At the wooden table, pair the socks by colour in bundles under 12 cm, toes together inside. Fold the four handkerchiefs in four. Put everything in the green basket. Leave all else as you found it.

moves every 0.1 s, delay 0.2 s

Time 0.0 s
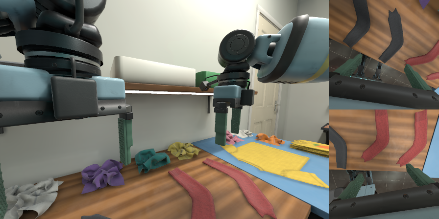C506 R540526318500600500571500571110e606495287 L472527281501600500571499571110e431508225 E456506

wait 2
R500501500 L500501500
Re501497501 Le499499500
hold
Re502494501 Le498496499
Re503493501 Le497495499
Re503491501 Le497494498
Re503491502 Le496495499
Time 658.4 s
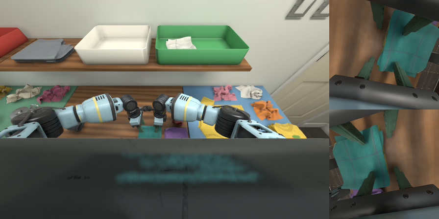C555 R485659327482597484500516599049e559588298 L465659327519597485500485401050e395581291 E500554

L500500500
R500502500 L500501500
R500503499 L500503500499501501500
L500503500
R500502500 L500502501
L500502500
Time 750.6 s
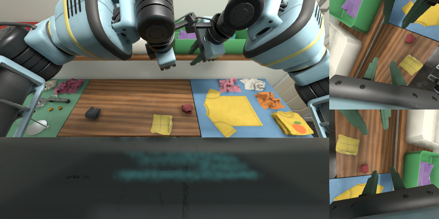C555 R524562351471585545471448580036e604550300 L500562343511581557529552420032e419536311 E500554

R496535495492491496500 L500535484493491496500e502520500
R494533496493490496503 L501533485493490496500e504521500
R494533496494488496500 L502533487493488496500e506521500
R494533496494486496500 L502533487493486496503
R494531496494485496500 L502531488494485496500
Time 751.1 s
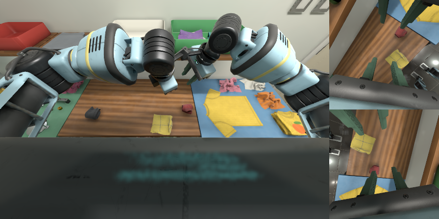C555 R522582347472592527454462580039e602557300 L501582334508588546546538420037e420547311 E500554

R493531496494484496500 L502531489494484496500
R493531497494484496500 L503531490495484496500
R493530497495484496504 L503531491496484496500
R493529497497484496500 L503529493497485496500
R493528498498485496505 L503528494497485497504
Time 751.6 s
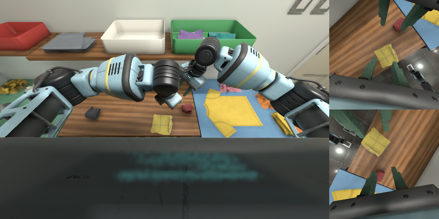C555 R518599345473596508430475567039e596563302 L502599328503592538571525434040e424560310 E500554

R493526498498485496500 L504526495498484497500
R494525498499484496500 L504526496499483496504
R494524498499483496500 L505525496499483496500e507517495
R493523499499482496500 L505523496499483496500e507515495
R493524499499483496500 L505523496499483496500
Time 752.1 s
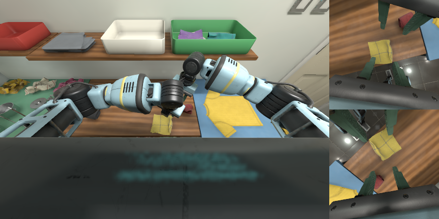C555 R514614344480598497411483542044e588568304 L504614325498594534589517458045e428571307 E500554

R493524499499484496504 L505525497499484496503
R494525498499487497500 L505526498499487497500
R495528498499489498500 L505527498499490497500
R496531499499492499500 L504531498499492498500
R496534499500494499500 L503534499500494499500
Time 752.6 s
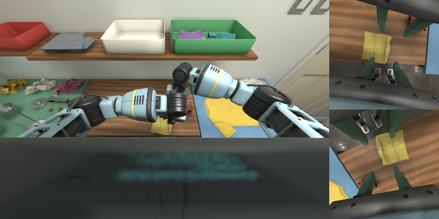C555 R510628343489599490402490515048e579572305 L507628323495595531598510486048e433581303 E500554

R497535498500496499500 L503535501500496500500e505512493
R498532498500498500500 L502532501500498500500
R499525499501499501500 L502524500500499500500
R499519499 L501517500
R499509500 L500509501
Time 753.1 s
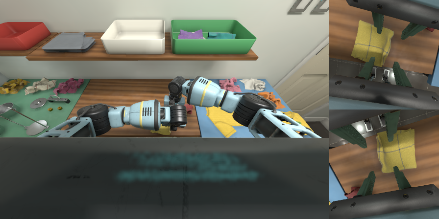C555 R509646343491599488401491506048e574579303 L509646323493595529599509494048e436588299 E500554

L500503500
R500500500
hold
hold
R499503500500500499500 L498502501
R498506500500500498497 L497505501500500499497
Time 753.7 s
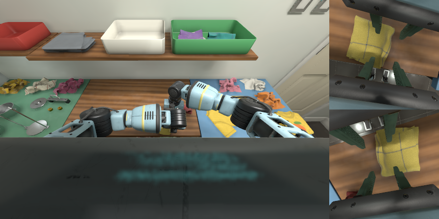C555 R508649343490599489401491506048e573580302 L509649323493595529599509495048e436589299 E500554

R497509500499500498500 L496509501500501498500
R497510500 L496510500
R498512500500501499500 L497512500500501499500
R499513500e494502500 L499514500
R500513501 L499513500
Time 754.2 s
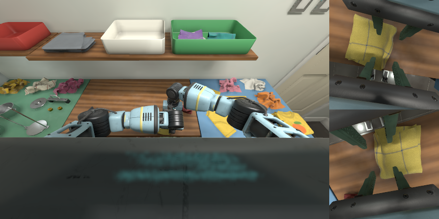C555 R507654342493599488400494506045e569582302 L507653323495595530600507494045e433591297 E500554

R501511501 L500511500
R500508500 L500508500
R500506499 L500506500
R500503500
hold
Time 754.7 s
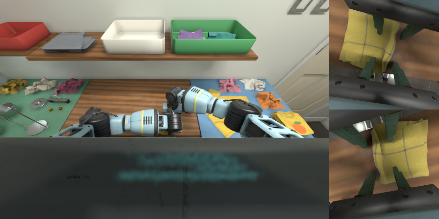C555 R507659343493599488400494507045e567583301 L507659323496595530600506493045e434593296 E500554

hold
hold
L500501500
R499500500 L500502500501500499500
R499501500
R499502500 L500502500500500500500
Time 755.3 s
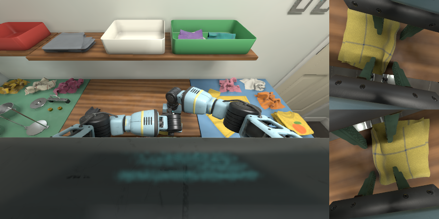C555 R507660343493599488400494507045e567583301 L507660324497595530600506493045e433593295 E500554

R500502500 L500502500
R500502500 L500502500
hold
R500502500
R500502500500500500494 L499502500500500500495
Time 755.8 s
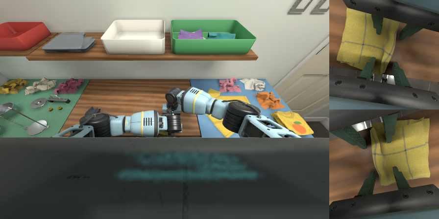C555 R507661343493599488400494507045e566584301 L507660324497595530600506493044e434593295 E500554

R498502500 L498502500500500501500
R496502500500500501493 L496501500500500501493
R495501501 L495501500
R496501501500500500494 L495501501499500499495
R496500501500500497500 L496501501499500496500
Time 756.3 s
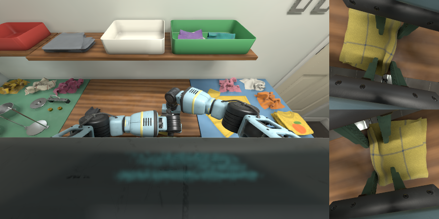C555 R506661343493599488400494507033e565584301 L506660324496595530600506493033e433593295 E500554

R497500500499500492496 L497501501500500492496
R497500500499500488500 L496501500499500489500
R497500500499500488495 L496501500499500489495
R497501501500500490500 L496502500499500491500
R499502501500500494500 L498502500499500494500
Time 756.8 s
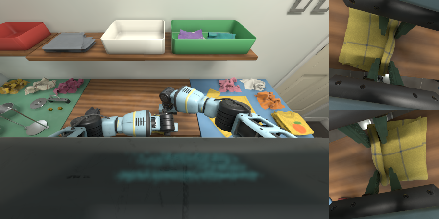C555 R504660343508599487401509507019e555582302 L504660324510595529599492493018e424594293 E500554

L498502500500500497500
L499503500
hold
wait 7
R500503500500500499495 L499503500499500500496
R499502500500500500500 L497503500499500501500
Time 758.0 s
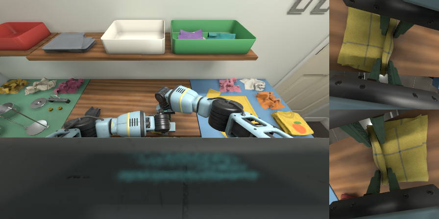C555 R504660343513598487401514507019e551581302 L504659324516594529599486493018e420595292 E500554

R499501501500500501495 L496502501499499502493
R498501501500500502500 L496502501499499503500
R498501500500500502495 L496502500499500502494
R498502500500500503495 L497502500500500502494
L497502500500500503495
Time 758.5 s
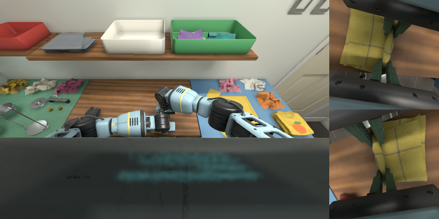C555 R503660343511599487401512507004e552581302 L503660324513595528599489493010e421595293 E500554

R499502500500500501500 L498502500500500502495
R500502500500500501500 L499502500500500501495
hold
hold
R500501500 L500501500
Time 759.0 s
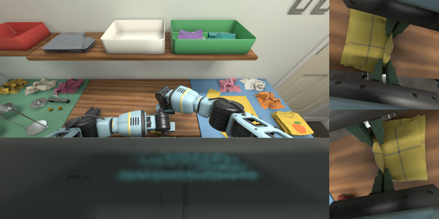C555 R502660343508599487401509507003e553581302 L502660324510595529599491493010e421594293 E500554

R500500500 L500500499
R500498500 L499499500
R501497500 L499497500
R501496500 L500496500
R500496500 L501496500
R500495500 L501495500
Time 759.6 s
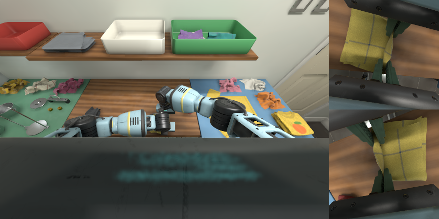C555 R502659343508599487401509507003e554581302 L502658324510595529599492493010e421594293 E500554

R500494500 L500494500
R500493500 L500493500
R500494500 L500493499
R500496500 L500496499
L500499500
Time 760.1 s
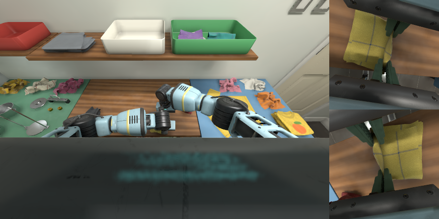C555 R502655343508599487401509507003e555580303 L502655324510595529599492493010e421593294 E500554

hold
hold
R499496499 L499497499
R498492498 L498492499
R496487498 L497487499
R495484498 L496485498499499499500
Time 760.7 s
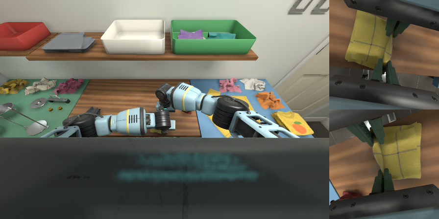C555 R502654343508599487401509507003e556579304 L502653324510595529599492493010e420592294 E500554

R494482498 L495482498
R493481498500499500500 L495481499500499500500
R494480498 L495480499e495490506
R494479499 L495480500
R493479500500499501500 L494480501500499501500
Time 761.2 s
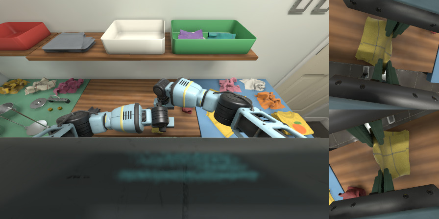C555 R499644342509599488401509506003e557575306 L499644323511595528599491495010e417589296 E500554

R491479501 L494480500
R492480500499499502500 L494479501500499501500
R493480501 L494479501500499502500
R496480501500500502500 L495480501500500503500
R497480501500500503500 L496480500500501503500
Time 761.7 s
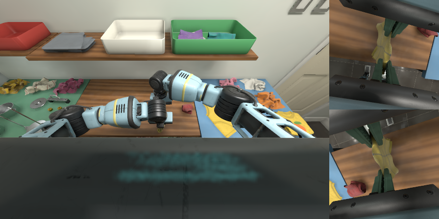C555 R495632342506599487400507504003e556570307 L496632323508595529600492496010e414584299 E500554

R499481501500502504500e508490504 L497481501500502503500
R499484500500503503500 L497483501500503503500
R500488500500503502500 L498488500500503503500
R500492500500503502500 L499492500500502503500e502491505
R500495500
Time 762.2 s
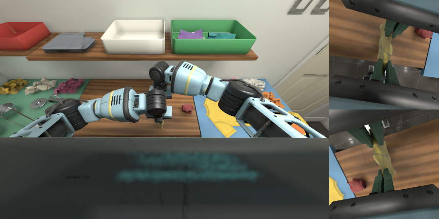C555 R494622342501599488400502507003e559566309 L494622324504596529600498493010e415579301 E500554

L500499501
hold
hold
hold
hold
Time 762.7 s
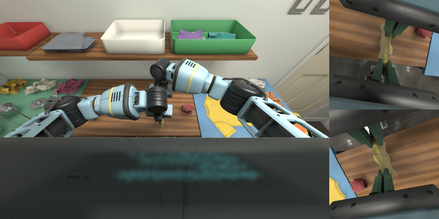C555 R494621342499599488400500509003e560566309 L494621324502596529600500492010e415577302 E500554

hold
hold
hold
hold
hold
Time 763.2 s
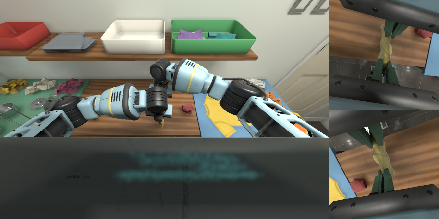C555 R494621342499599488400500509003e560566309 L494621324502596529600500492010e415577302 E500554

hold
hold
R501498500500503501500 L500497500500503500500
R503495500500506502500 L500494500500506501500
R505492500501509503500 L500492501500509503500
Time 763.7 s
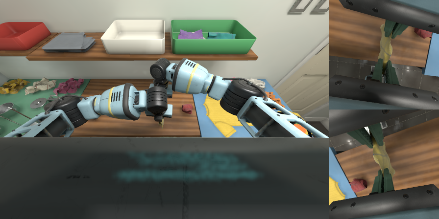C555 R494621342499599488400500509003e561566309 L494621324503596529600500491010e415577303 E500554

R506491500501511504500 L500490502500512504500
R507488501501512504500 L500487503501513504500
R508486501501513504500 L499486503502513504500
R508485500501514505500 L499485503502514504500
R509485500501514505500 L500484504502514504500
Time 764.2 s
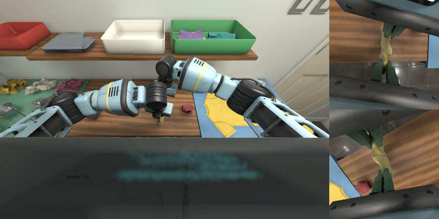C555 R497615343491599491404494529003e569566309 L494615325503596529596506471010e415572305 E500554

R509484501502514504500 L501483505502514504500
R508484501502514504500 L500483505502514505500
R508483502502514505500 L500482506502514505500
R509483502503514505500 L501482506502514504500
R510481502503514504500 L502481506503514504500
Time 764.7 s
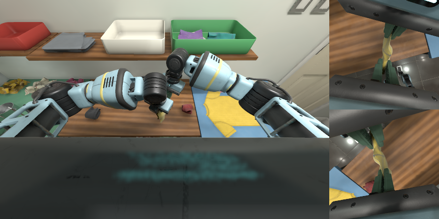C555 R502606343480598498416484553003e580566307 L493606327503594533583515447010e415564307 E500554

R510480501503514504500 L502480507504515504500
R510479502504515504500 L503479508504515504500e500480504
R511479503505515504500 L505479509504515504500
R511478503505515504500 L506478509505515504500
R511477502505514504500 L506477509506514504500
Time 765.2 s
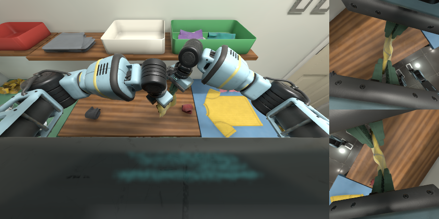C555 R507595344474596511436474572003e589564305 L495595331506593538564525427010e415554310 E500554

R511476503506513504500 L506476510506513503500
R511475503506512503500 L507475511506512503500
R510475503506510503500 L507475510506510503500
R511474503506509503500 L507474511506508503500
R511473504506508503500 L508473511507507503500
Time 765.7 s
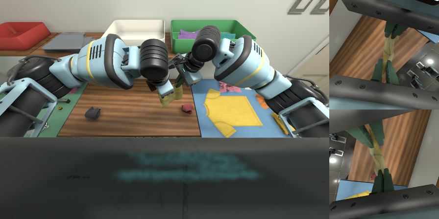C555 R513582346472592529458462582003e596560303 L498582337510588546542538417010e416545311 E500554

R511472506507507503500 L508472511508507503500
R510471508508506503500 L508471512508507503500
R510470509508506503500e508485499 L509469512508507503500
R510469509507506502500 L510469512507506503500
R510469509507505502500 L510469511507504502500e509479499
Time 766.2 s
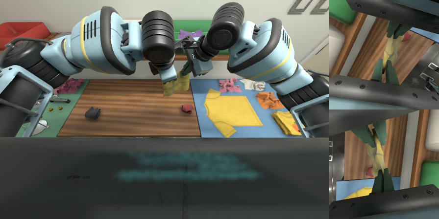C555 R519567349472585545472448581003e601554302 L503567343512582556527551419010e420536312 E500554

R510469509507503502500 L509469510507503502500e509479498
R509469509507502502500 L508468510507502502500e509480498
R508470509506502502500 L508470510506501501500
R507469508505501502500 L507469509505501501500
R507468508505500501500 L506469508505501501500
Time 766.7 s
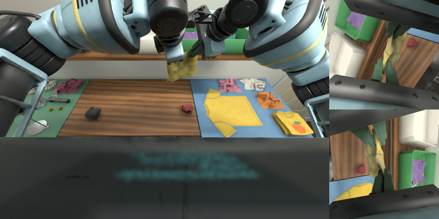C555 R525550354472577557480437575003e603547302 L508550349513575565520562424010e426525311 E500554

R507470508505500501500 L507469507505500501500
R506473507504500501500 L506472506504500501500
R505476506503500501500 L505476506503500501500
R503482504503500501500 L503482504503499500500
R502487503 L502488503502499500500
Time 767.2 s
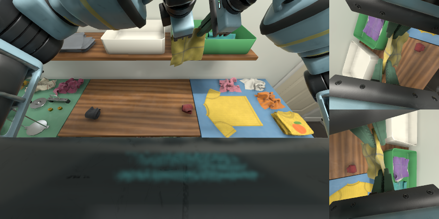C555 R528534358471571564482431570003e603540302 L511533353512569571518569430010e431517309 E500554

R501493502 L501493501
hold
hold
hold
hold
hold
